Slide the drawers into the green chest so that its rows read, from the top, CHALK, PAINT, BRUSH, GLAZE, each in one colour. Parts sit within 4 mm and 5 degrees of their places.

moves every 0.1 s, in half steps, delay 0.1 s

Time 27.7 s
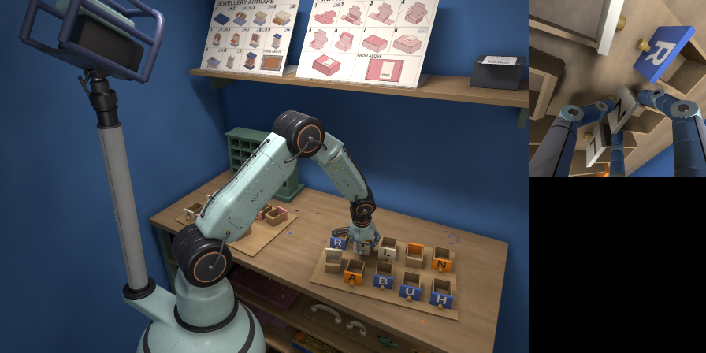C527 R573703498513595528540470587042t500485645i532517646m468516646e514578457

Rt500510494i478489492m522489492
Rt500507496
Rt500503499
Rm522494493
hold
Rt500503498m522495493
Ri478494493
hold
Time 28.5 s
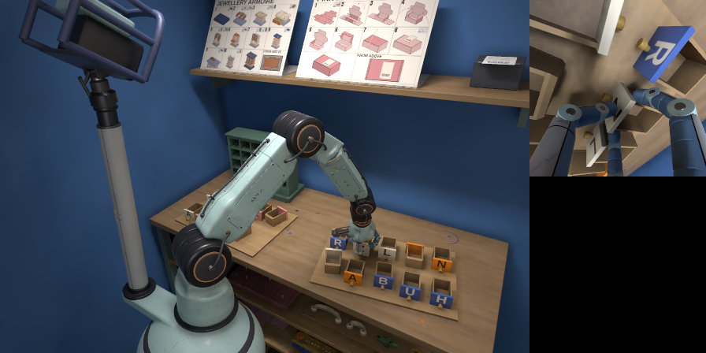C527 R573703498513595528540469587035t500491641i531512646m469512645e514577457

R500498500
R500480500
R497460502
R482444516
R462436533500502500500
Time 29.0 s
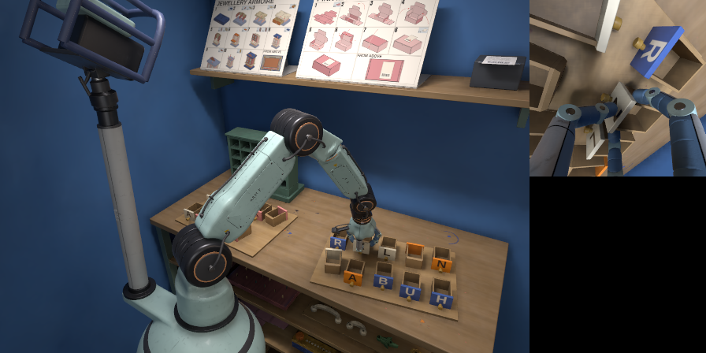C527 R572698499513595528540470587035t500491641i531512646m469512646e510573456

R435448557
R414470575500504500500i478495493
R405486584500504500500
R402494586501504502500
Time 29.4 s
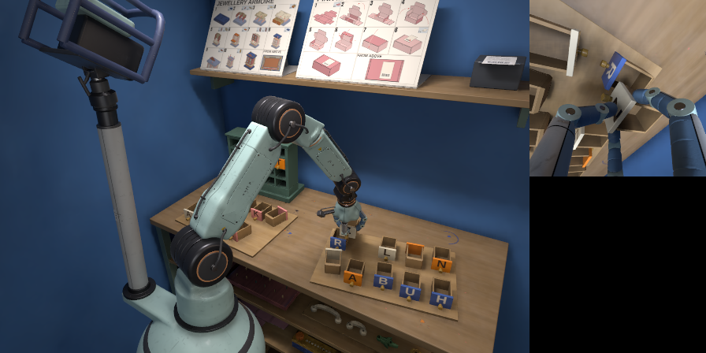C527 R557689512514595527542470586035t500491641i531512646m469512646e498566461

R402498586501504502500m522496493
R399500586500504500500
R401500584502506499500
R402500586503506500500
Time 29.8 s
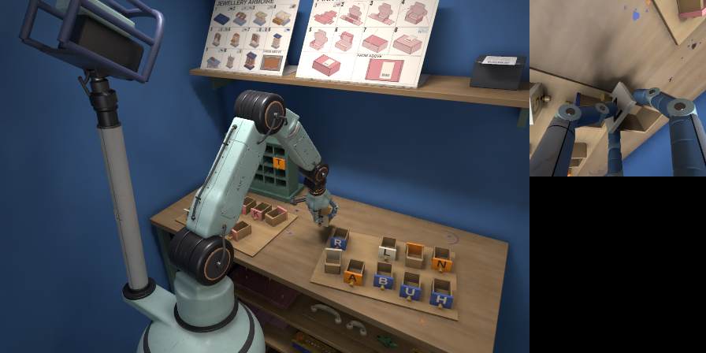C527 R536688530515595526544470584035t500491641i531512646m469512646e488565470

R403500585501504502500
R401500584501504502500i477495492
R399502586501506502500
R401502584m523496492
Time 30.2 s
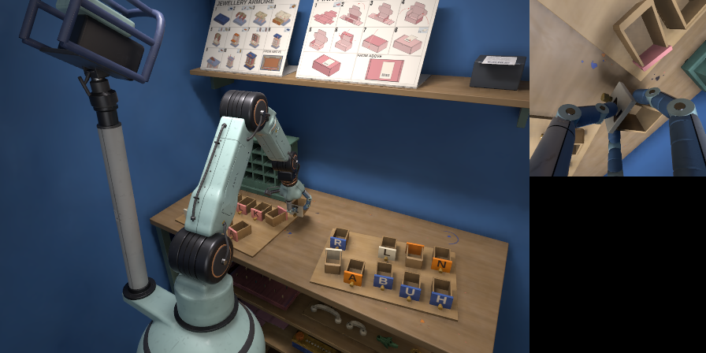C527 R515688549516595526547469583034t500491641i531512646m469512646e478567479

R401502584501504502500
R403500585501506502500i477496492
R406500588t500502499
R414502592500504500500
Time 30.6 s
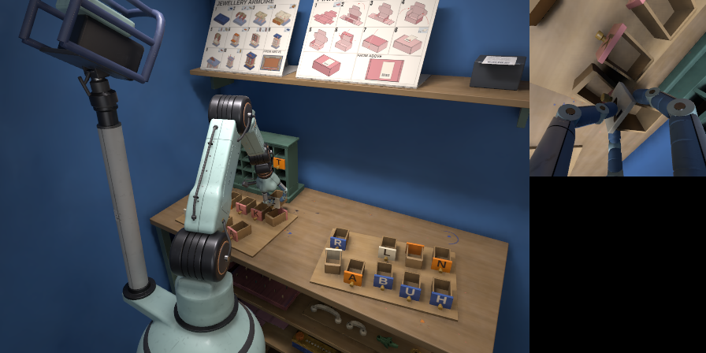C527 R494688567517595525551470581034t500491641i531512646m469512646e468574489

R433502595500504500500
R457502593
R486500569503502500500
R508500541
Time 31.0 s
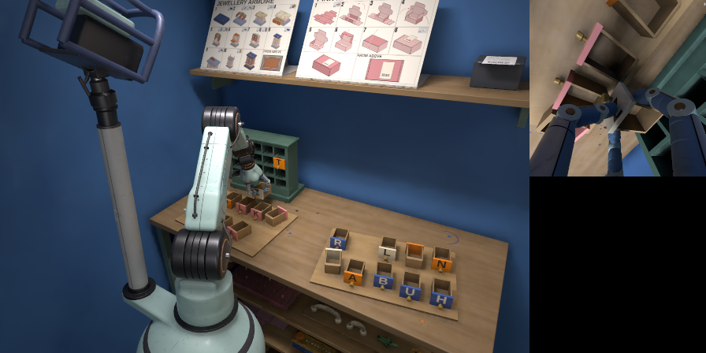C527 R481689587518595524552470580035t500491641i531512646m469512646e463585499

R513498518
hold
R500500500
hold
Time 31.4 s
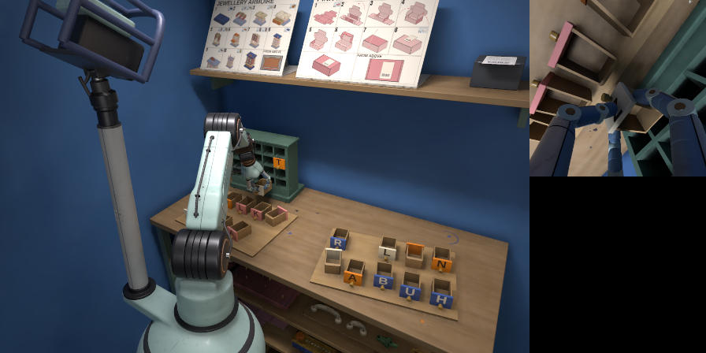C527 R483689591518595525553469579035t500491641i531512646m469512646e464587500

R501500502
R506498508503500498500
R513500518506500495500
R517500527
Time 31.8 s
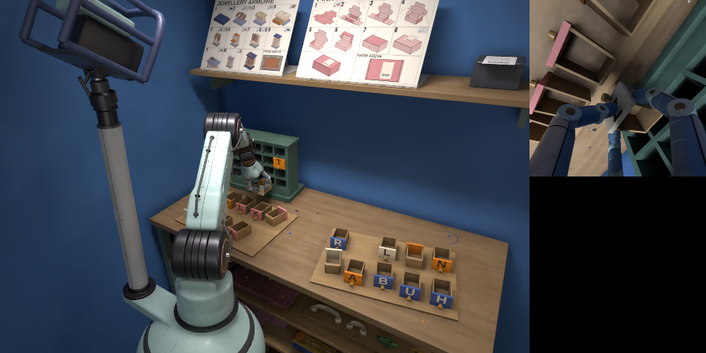C527 R484688592519595526552467579035t500491641i531512646m469512646e464588501

R521500532i476497492
R524500537m523497492
R526500536
R521500529
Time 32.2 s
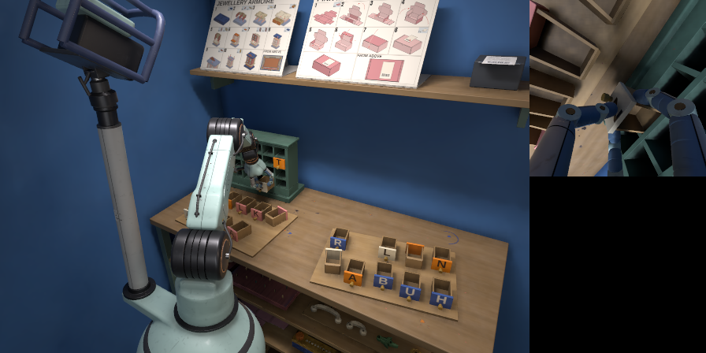C527 R488689599520594527552466578035t500491641i531513646m469512646e466595504

R516500523
hold
R502500503m524497492
hold
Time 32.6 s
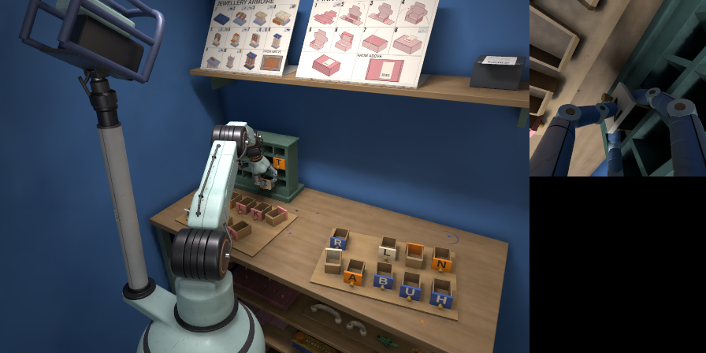C527 R491689603520594527552466578035t500491641i531513646m469512646e467599506

hold
Rt500501500i482497495m518497495
Ri494499499m506499499
R500500500t500499500i501501500m499501500
Rt500497500i503502500m497502500
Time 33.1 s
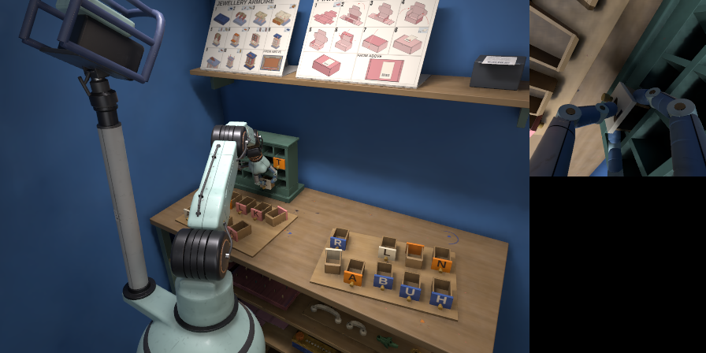C527 R491689603520594528552466578036t500491642i532513646m468512646e467599506

Rt500494500i504502500m496502500
Rt500473504i513510500m487511500
Rt500472504i510510500m490510500
Rt500476503i505507500m495507500
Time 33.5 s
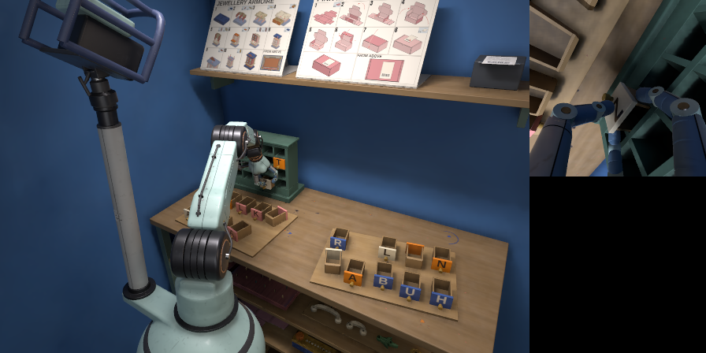C527 R491689603520594528552466578058t500475644i539519646m461518646e467599506

Rt500488501i497501500m503501500
Rt500495501i495499500m505499500
R499500498t500497501
R493500490
